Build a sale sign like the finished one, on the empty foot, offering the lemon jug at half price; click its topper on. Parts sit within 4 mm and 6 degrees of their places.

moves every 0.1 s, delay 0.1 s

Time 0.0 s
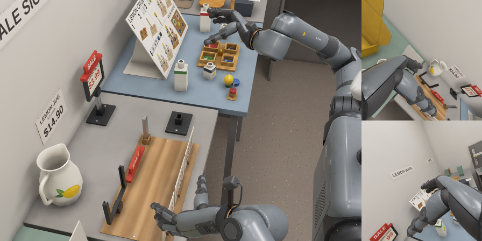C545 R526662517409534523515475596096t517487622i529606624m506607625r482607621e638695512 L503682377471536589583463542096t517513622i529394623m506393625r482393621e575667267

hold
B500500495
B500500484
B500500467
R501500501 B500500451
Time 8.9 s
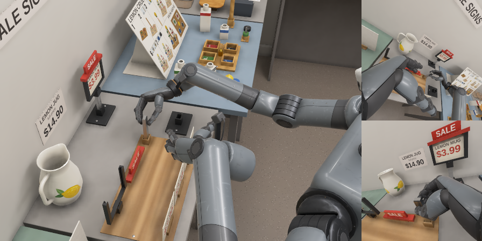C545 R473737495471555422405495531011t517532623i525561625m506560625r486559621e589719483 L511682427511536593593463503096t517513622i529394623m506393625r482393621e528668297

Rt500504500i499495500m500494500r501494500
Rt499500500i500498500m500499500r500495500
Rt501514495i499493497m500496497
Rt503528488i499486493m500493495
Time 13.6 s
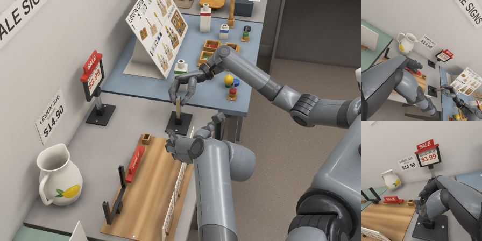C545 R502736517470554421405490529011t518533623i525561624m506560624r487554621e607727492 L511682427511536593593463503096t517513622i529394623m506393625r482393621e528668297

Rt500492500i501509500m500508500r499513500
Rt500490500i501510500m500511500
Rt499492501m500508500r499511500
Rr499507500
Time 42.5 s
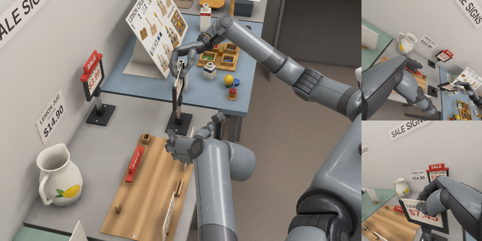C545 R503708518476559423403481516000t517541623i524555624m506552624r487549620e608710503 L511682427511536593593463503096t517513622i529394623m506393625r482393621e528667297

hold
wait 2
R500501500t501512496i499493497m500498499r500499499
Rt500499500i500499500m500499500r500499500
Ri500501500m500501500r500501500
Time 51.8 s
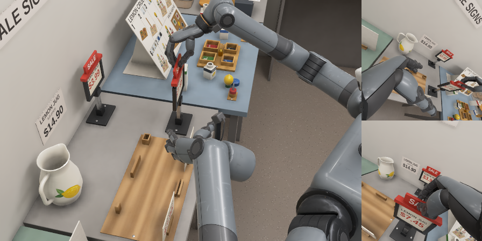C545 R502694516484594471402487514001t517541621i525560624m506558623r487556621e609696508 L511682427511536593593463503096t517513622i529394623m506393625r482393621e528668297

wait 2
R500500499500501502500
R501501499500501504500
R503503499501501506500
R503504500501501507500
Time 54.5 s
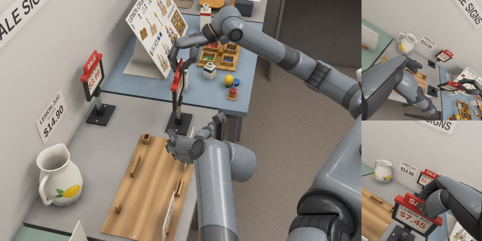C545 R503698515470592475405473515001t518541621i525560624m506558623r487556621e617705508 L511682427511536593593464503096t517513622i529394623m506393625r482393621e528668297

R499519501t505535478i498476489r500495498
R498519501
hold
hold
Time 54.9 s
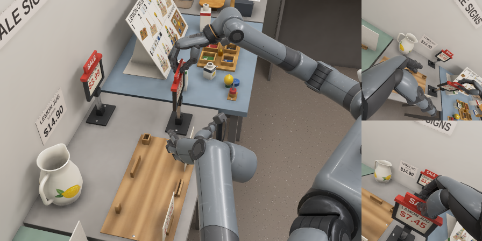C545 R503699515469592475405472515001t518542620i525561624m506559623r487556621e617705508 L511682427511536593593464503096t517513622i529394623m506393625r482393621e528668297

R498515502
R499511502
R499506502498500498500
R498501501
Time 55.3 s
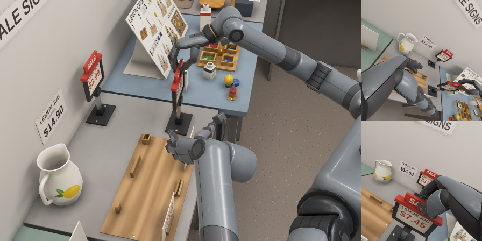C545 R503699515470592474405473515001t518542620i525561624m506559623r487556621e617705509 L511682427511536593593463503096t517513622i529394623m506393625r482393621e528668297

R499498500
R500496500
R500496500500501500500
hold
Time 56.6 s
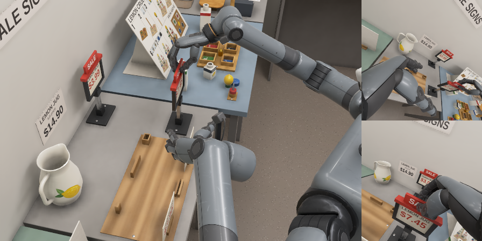C545 R503699516470591473405474516006t518540621i525563625m506560623r486558621e617705508 L511682427511536593593463503096t517513622i529394623m506393625r482393621e528668297

Rt499492501i501505500m500506500r499507500
R500500500t499486502i501508500m500508501r499510500
Ri501505500m500506501
Ri500501500
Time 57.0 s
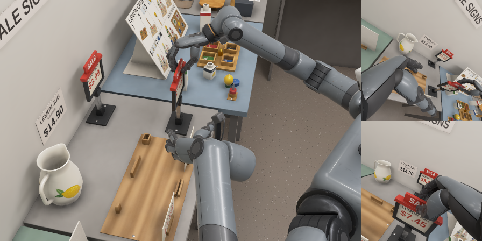C545 R503699516471592473405474516022t517530622i526569625m506567624r486566621e617705508 L511682427511536593593463503096t517513622i529394623m506393625r482393621e528668297

Rt500497501r500502500
R500497500
R500492501
R501484502
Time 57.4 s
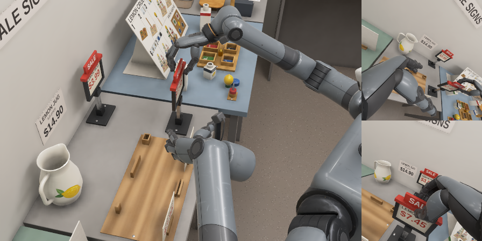C545 R503697516471592473405474516028t517525624i526569625m506569624r485569621e616704509 L511682427511536593593463503096t517513622i529394623m506393625r482393621e528668297

R504473504499500500500
R513468507496500500500
R527472510491500500500e514489507
R537478512488501499500
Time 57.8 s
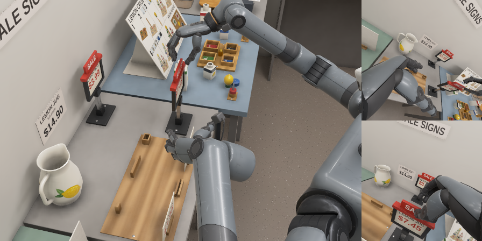C545 R507687518471590469405475517028t517525624i526569625m506569624r485569621e618699511 L511682427511536593593463503096t517513622i529394623m506393625r482393621e528668297

R539483513488501499500
R532488510489500499500
R521493506492500499500
R511497503496500500500
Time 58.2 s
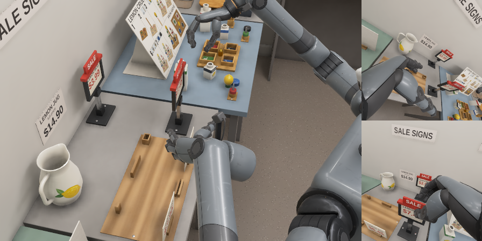C545 R522680522471584454405479522028t517525624i526569625m506569624r485569621e626699512 L511682427511536593593463503096t517513622i529394623m506393625r482393621e528668297

R504499501
hold
hold
R500500500
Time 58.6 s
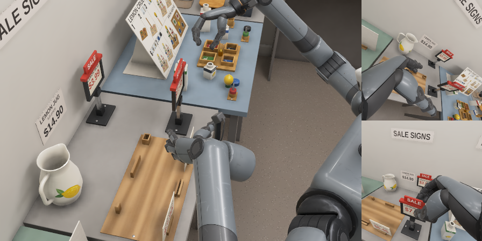C545 R524679522471583452405480523028t517525624i526569625m506569624r485569621e627699512 L511682427511536593593463503096t517513622i529394623m506393625r482393621e528668297

hold
hold
hold
hold
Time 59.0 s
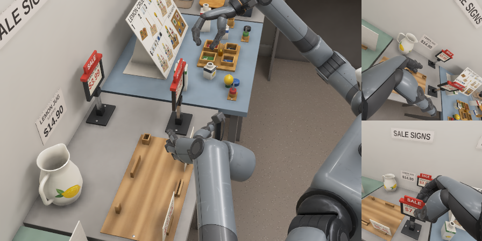C545 R524679522471583452405480523028t517525624i526569625m506569624r485569621e627699512 L511682427511536593593463503096t517513622i529394623m506393625r482393621e528668297

hold
hold
hold
hold
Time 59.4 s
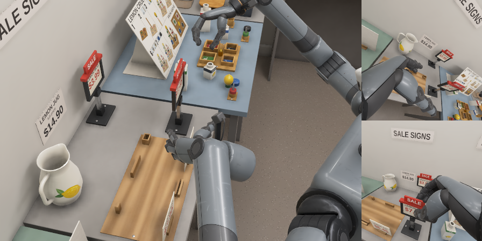C545 R524679522471583452405480523028t517525624i526569625m506569624r485569621e627699512 L511682427511536593593463503096t517513622i529394623m506393625r482393621e528668297

done
